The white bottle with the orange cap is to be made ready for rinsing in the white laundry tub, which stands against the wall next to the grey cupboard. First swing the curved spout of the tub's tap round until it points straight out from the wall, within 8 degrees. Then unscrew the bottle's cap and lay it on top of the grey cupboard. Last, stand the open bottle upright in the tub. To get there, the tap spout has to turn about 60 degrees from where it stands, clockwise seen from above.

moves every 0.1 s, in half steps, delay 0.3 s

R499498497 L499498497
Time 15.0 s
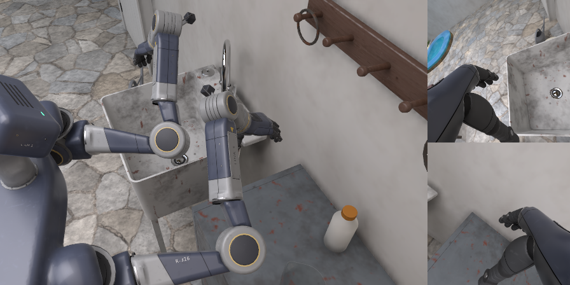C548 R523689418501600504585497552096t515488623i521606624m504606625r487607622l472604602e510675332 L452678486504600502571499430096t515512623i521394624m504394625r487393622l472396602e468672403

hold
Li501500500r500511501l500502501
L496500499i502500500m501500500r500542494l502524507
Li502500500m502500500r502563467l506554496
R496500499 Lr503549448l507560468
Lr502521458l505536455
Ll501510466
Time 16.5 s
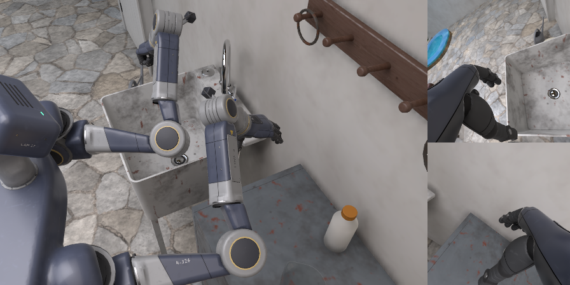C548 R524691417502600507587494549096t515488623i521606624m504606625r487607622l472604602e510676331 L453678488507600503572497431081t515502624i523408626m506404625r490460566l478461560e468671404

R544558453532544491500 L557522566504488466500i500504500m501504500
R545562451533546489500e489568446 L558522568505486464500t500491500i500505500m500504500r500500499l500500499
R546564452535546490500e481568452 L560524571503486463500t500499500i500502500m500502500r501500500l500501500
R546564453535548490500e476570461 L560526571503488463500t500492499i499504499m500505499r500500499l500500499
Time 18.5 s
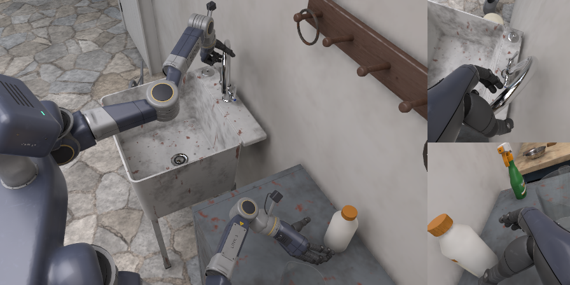C548 R571748376582547533538499408096t515488623i521606624m504606625r487607622l472604602e491727313 L505702537572567520566444449056t515489624i524418625m506418625r490460566l479461560e460671439

hold
L497498495
R497498497 L495496494
L495496494
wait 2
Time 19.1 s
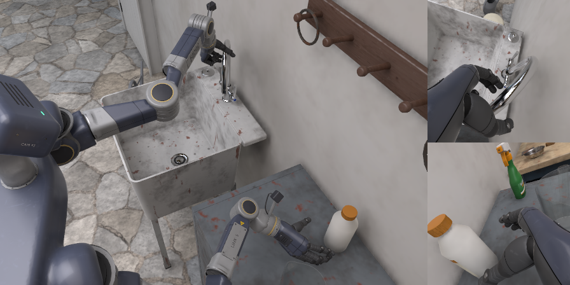C548 R571748376582547533538500407096t515488623i521606624m504606625r487607622l472604602e491727313 L505703537572567520566444449056t515489624i524418625m506418625r490460566l479461560e460671439

R499498497 Lt500499500i500501500m500501500
Lt500495500i500505500m500505500
hold
Lt500495500i500505500m500505500
Lt500496500i500505500m500505500
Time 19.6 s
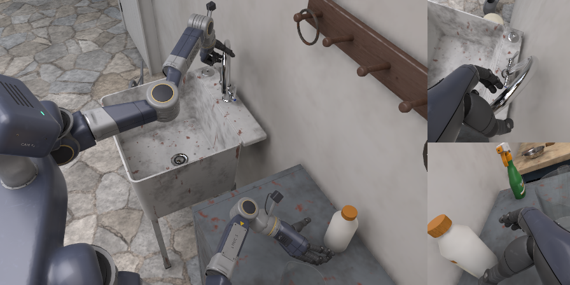C548 R571748376582547533538500407096t515488623i521606624m504606625r487607622l472604602e491727313 L505702536572567520566444449053t515487624i524420625m506419625r490460566l479461560e460671439

Lt500496500i500505500m500505500
Lt500496500i500505500m500505500
Lt500496500i500505500m500505500
Lt500496500i500505500m500505500
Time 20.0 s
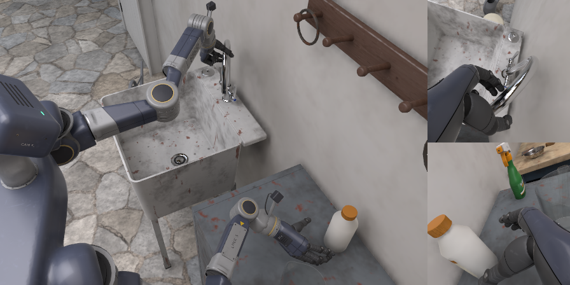C548 R571748376582547533538500407096t515488623i521606624m504606625r487607622l472604602e491727313 L505702536572567520566444449040t515482624i524426625m506426625r490460566l479461560e460671439

Lt500496500i500505500m500505500
Lt500496500i500505500m500505500
Lt500496500i500505500m500505500
Lt500495500i500503500m500505500
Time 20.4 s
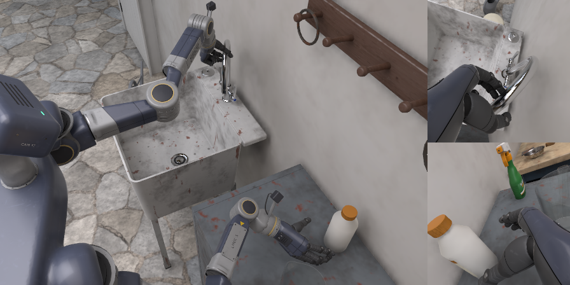C548 R571748376582547533538500407096t515488623i521606624m504606625r487607622l472604602e491727313 L505702536572567520566444449029t515477624i524433625m506432625r490460566l479461560e460671439

Lt500495500i500500499m500505500
Lt500495500i500499500m500501500
Lt500496499i500504499m500503499l500500499
Lt501489497i499509498m500506497r500500498l500500498
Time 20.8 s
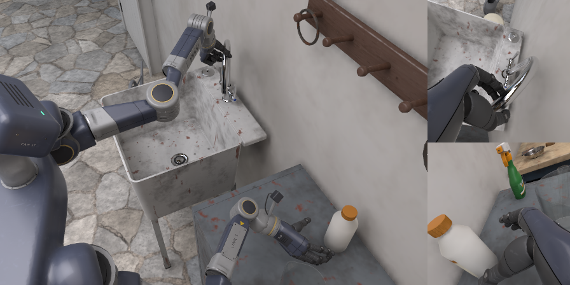C548 R571748376582547533538500407096t515488623i521606624m504606625r487607622l472604602e491727313 L505702537572567520566444449021t515472625i524435625m506437626r490460566l479461560e460671439

Lt501483494i498512497m500511495r500500497l501500497
Lt501481494m499511495r500500497
R501498498 L495496496i499511497m499511496r500500497l501499497
R504500499 L490496497501502503500r500500497
R510502503 L482496498503506505500r500500497l501500498
R517502507 L472496502504508508500r500500497l500500498
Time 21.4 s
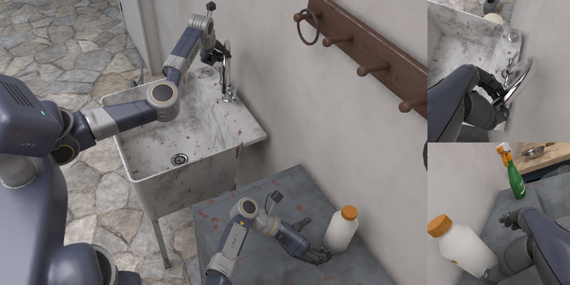C548 R571748376582547533538500407096t515488623i521606624m504606625r487607622l472604602e491727313 L505703537572567520566444449017t515470624i523437625m506438625r490460563l479461557e460671439

R524502512 L464494508505512510500
R531504514 L457494512507514513500r500499498l500500498
R533504516 L449494518508516515500
R531502514 L447494521509518518500m500510495r499499498l500499498
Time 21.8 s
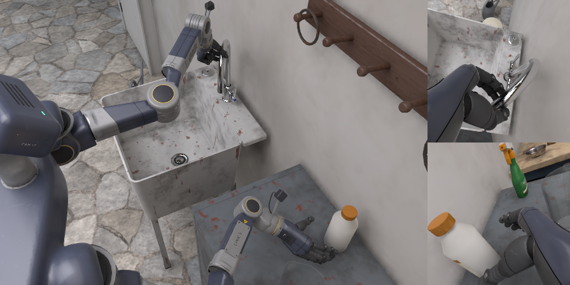C548 R575749378582547533537500407096t515488623i521606624m504606625r487607622l472604602e492726315 L501703537570569517565448444017t515470624i524437626m506439626r490460559l479460554e460671439

R530502511 L448492526512518516500
R530500511 L451492529512520516500e488496519
R529500509 L455490532512520514500t504483494r500498499l500499499
R527500508 L458490533515518513500
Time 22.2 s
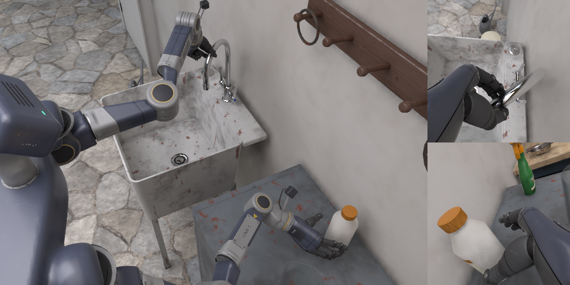C548 R583750381582547533537500407096t515488623i521606624m504606625r487607622l472604602e494722321 L491703542563577513563460433015t514469624i524439625m506439625r490459557l479460552e459672441

R527500508 L462490534515516513500
R527500506 L467490534513516512500
R524498505 L471490527512514508500i498508497m499511495
R516498503 L477488520511510505500
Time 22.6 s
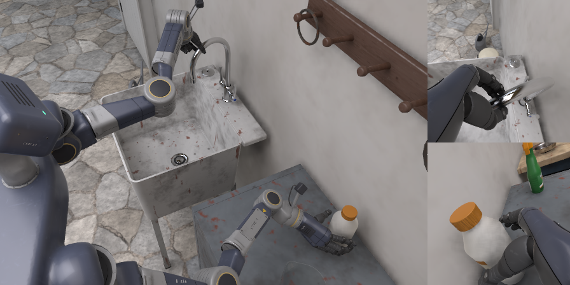C548 R590751385582547533538500407096t515488623i521606624m504606625r487607622l472604602e496718328 L482703550556582511555473421012t514466623i524440625m507439625r490457556l478458551e457672445

R510498501 L482488511507506504500
R505498497 L486488504t505487496m499512495
R499496496 L488488498502500501500
hold
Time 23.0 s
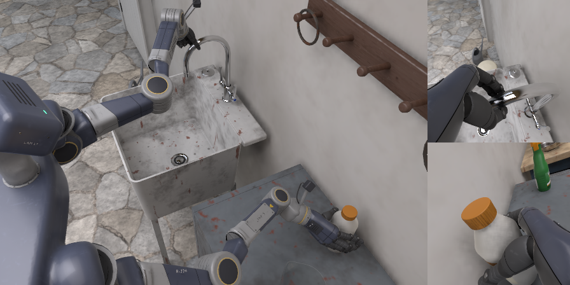C548 R596752387582547533538500407096t515488623i521606624m504606625r487607622l472604602e497713336 L477703557551585512547484413011t514466623i523440625m507439625r490457556l478458551e453673451

hold
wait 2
R494496492
R493494489
hold
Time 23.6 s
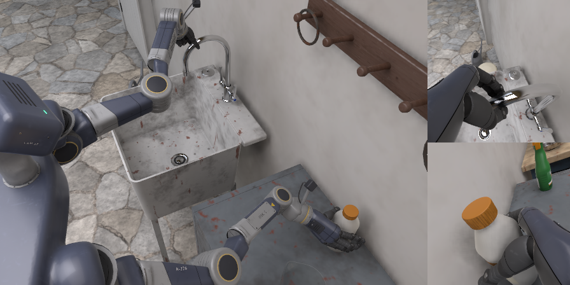C548 R596752387582547533538500407096t515488623i521606624m504606625r487607622l472604602e497713336 L477703558551585512546484413012t514466623i523440625m506439626r490457556l478458551e453673451

R494496494
hold
hold
Rt500505501i500496501m500495500r500495500l500497502 Lt504490497i499505498m499509496
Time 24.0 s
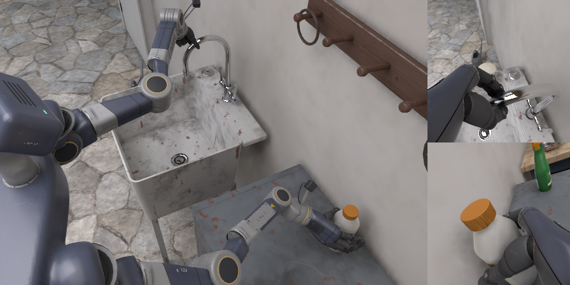C548 R596751387582548533538500407096t515488623i521606624m504606625r487607622l472604602e497713335 L477703558551585512546484413012t514466623i523440625m506439626r490457556l478458551e453673451

Lt501497499i500502499m500503499
Rt500505501i500494501m500495500r500495500l500497502 Lt500501500i500499500m500499500
Rt500506500i500494500m500495500r500495500l500496502 L491490495t500502500i500498500m500498500
Rt500506500i500495500m500495500r500495500 Lt500502500i500497500m500497499
Rt500505500i500496500m500495500r500495500l500497501 L496496492500498500500t501502500i500496500m500496499
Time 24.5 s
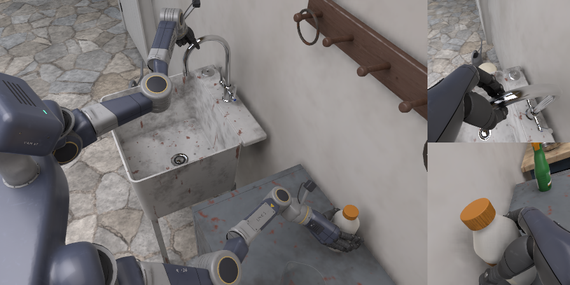C548 R596751387582548533538500407093t515493624i521601625m504601625r488601622l472601604e497713335 L477703558551585512547485413015t514468624i524439625m507438627r490457556l478458551e453673451

Rt500505500i500495500m500495500r500495500 Lt501512500i500486500m500486498r500501502l500501501
Rt500506500m500495500r500495500 Lt501523500i500481500m499478498r500502506l501502505
Rt500506500i500496500m500495500r500495500l501493503 Lt501517500m500485499r500501505l500501504
Rt500505500i500495500m500495500r500495500l501485503 Lt500507500m500495500r500501503l501501506
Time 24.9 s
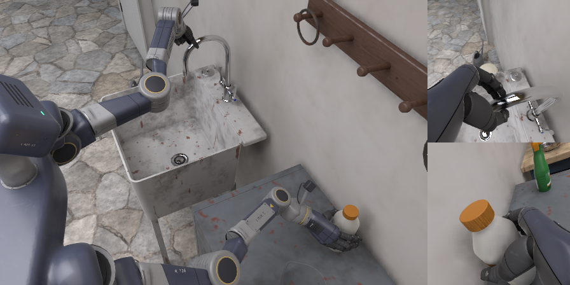C548 R595751387582547533538500407081t515499624i521595626m504596625r488596622l472597606e497713335 L475702558551585513548485413024t514473624i524434625m507433626r490457556l478458551e453673451

Rt500505500m500495500r500495500l500487503 Lr500502503
Rt500505500i500495500m500495500r500495500 Lr500502503l501501504
Rt499500500i500495500m500495500r500501500l500501500 Lr500500502l500500502
Ri500495500m500499500r500501500 Lr500500502
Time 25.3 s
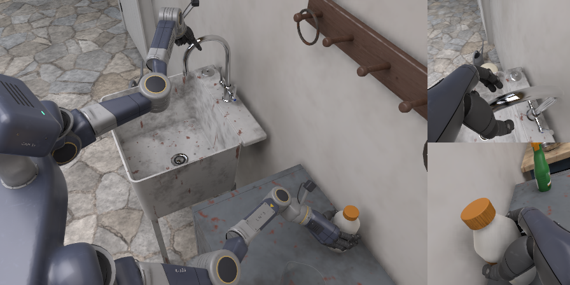C548 R596751387582547533538500407068t515506624i521588625m504589625r488589622l473585609e497713336 L476702558551585513548485413059t515491624i524417625m506416625r490459561l479461557e453673451

Ri500495500m500501500
Rt501512500i500497500m500498500r500499500l500499500 Lr500499502
Rt502528497i500490499m500493499r500497500l500498500 Lr500499501
Rt503541492i499482497m500489498r500495500l500497500
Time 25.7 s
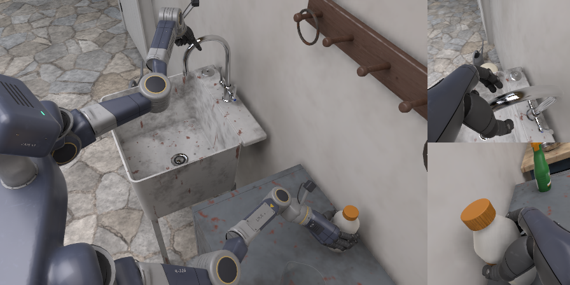C548 R596751387582547533538500407065t515505624i521583625m504586625r487589622l473585609e497713336 L476702558551585513548485413058t515490624i524417625m506416625r490461565l478461560e453673451

Rt503541491i499479497m500488498r500494500l500496501
Rt502541491i500477497m500485498e500496508 Le494518506
Rr501494500 Le488538513
Rt501541490l501497500 Le485540516
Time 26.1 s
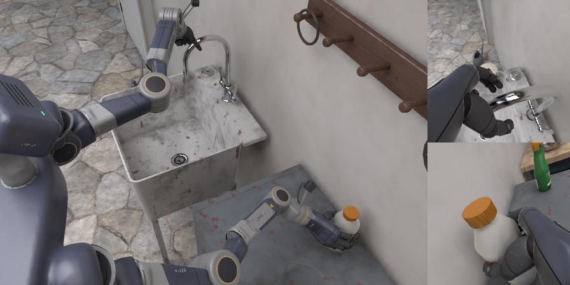C548 R596751387582547533538500407059t516510624i520583625m504586625r487588622l472584609e497713336 L476702558551585513548485413058t515490624i524417625m506416625r490460566l479461560e453673451

Rl501498500 Le481536519
Le478538518
Le477532520
Le475528520
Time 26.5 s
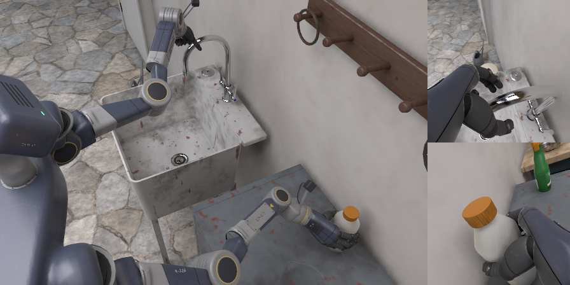C548 R596751387582548533538500407059t517510624i521583625m504585625r488588622l472584609e497713336 L476702558550585513548485414058t515490624i524417625m506416625r490460566l479461560e450682454

Le470528522
Le468526523
Le468520523
Le466518523
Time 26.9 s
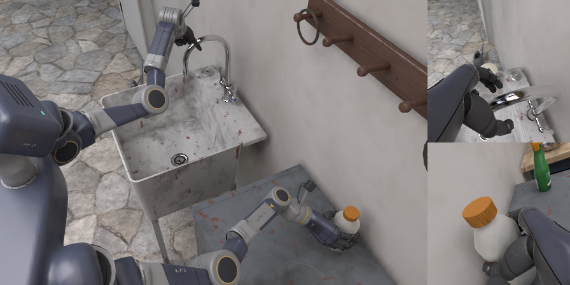C548 R596751387582547533538500407059t517510624i521583625m504585626r488588622l472584609e497713336 L476702558550585513548485414058t515490624i524417625m506416625r490460566l479461560e446687457

Le466514523
Le466510523
Le466506521
Rt500541490l501497500 Le464502522
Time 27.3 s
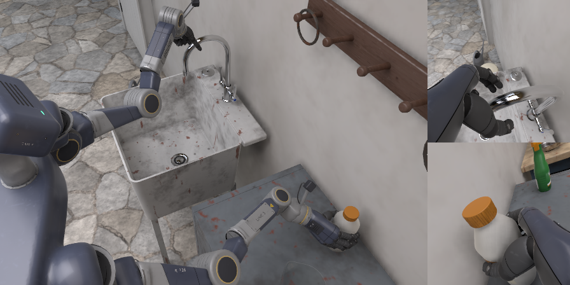C548 R596751387582547533538500407059t517510624i521583625m504585626r488588622l472584609e497713336 L476702558550585513548485414058t515490624i524417625m506416625r490460566l479461560e439693462

Le462500522
Le464496522
Rl501496501 Le464494520
Le462490520
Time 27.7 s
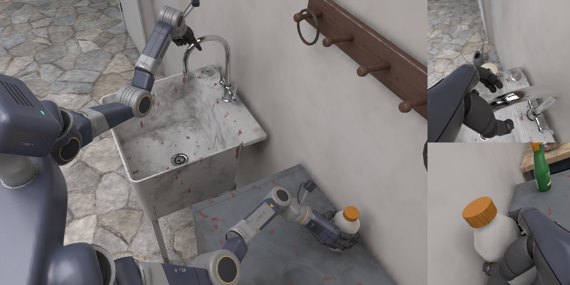C548 R596751387582547533538500407059t517510624i521583625m504585626r488588622l473584609e497713336 L476702558550585513548485414058t515490624i524417625m506416625r490460566l479461560e431695467

L499496496e465486518
Le469480520
Rt499541490l501498500 Le466480517
Le467476517
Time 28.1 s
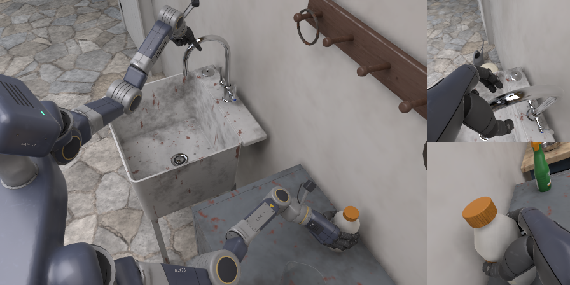C548 R596751387582547533538500407059t517509624i521583625m504585626r488588622l473584609e497713336 L476703558550585513548485414058t515490624i524417625m506416625r490460566l479461560e422694472

Le470472516
Le472468515
Rl501496501 Le473466513
R497496495 L497494497e482470509
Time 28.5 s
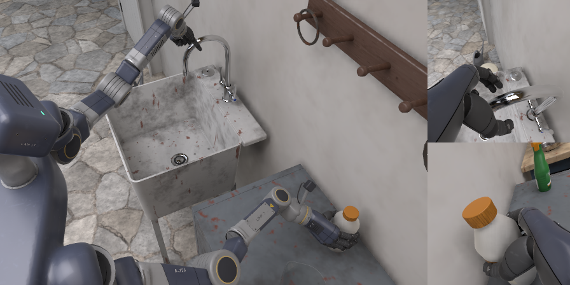C548 R595751387582547533538500407059t516509624i521583625m504585626r488588622l473584609e497713336 L476702558550585513548485413058t515490624i524417625m506416625r490460566l479461560e414691476

R497492495 L493490496
R495486496l501498500 L490480493
R493480496 L482470490
R486474498501496498500e509500478 L477462487500504500500
